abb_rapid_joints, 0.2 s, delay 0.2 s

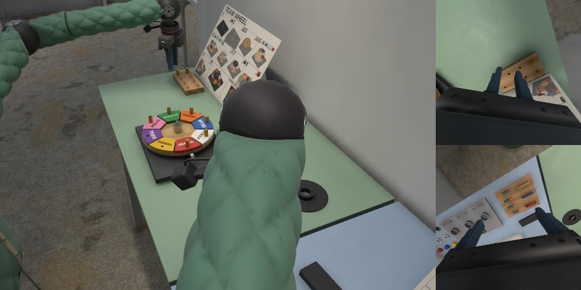R joints 119 59 -91 119 -65 103 -110, 599 -265 287, 0 0 -100, 11 99 0, 110. L joints 122 85 -114 92 93 -97 -30, 650 758 101, -1 -1 -100, 60 80 -1, 28. Torso joints 489. Base. Camera 474 -559 706, 21 77 -60, 97 -26 -1
T_ROB_R: MoveAbsJ [119.2,58.6,-91.0,119.2,-64.9,102.9,-110.2], vmax, fine, tool0;
T_ROB_R: g_MoveTo 110.0;
T_ROB_L: MoveAbsJ [121.6,84.9,-114.0,91.9,93.4,-97.4,-30.3], vmax, fine, tool0;
T_ROB_L: g_MoveTo 27.8;
Set_torso [488.8];
Set_base [0.0,0.0,0.0];

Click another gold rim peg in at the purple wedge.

T_ROB_R: MoveAbsJ [119.2,58.7,-90.9,119.3,-64.8,102.9,-110.2], vmax, fine, tool0;
T_ROB_L: MoveAbsJ [122.3,82.0,-118.7,82.3,93.6,-93.5,-37.6], vmax, fine, tool0;
